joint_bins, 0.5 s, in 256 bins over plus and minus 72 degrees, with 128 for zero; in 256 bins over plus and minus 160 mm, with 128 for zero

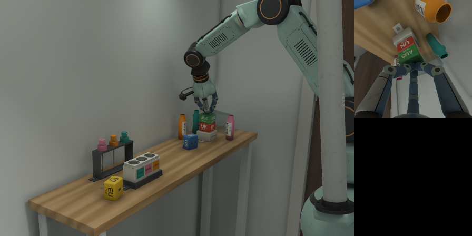R joints -4 26 89 -33 55 70, 544 -69 116, 12 -43 -89, 66 -64 39, 0, tips 0 -2 143, 6 8 145, -8 7 147. Torso joints 230. Camera -473 1055 480, 70 -66 -25, -68 -73 3

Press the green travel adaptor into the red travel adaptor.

128 127 128 128 129 127 21 128 119 132 127 122 127 128 128 128 128
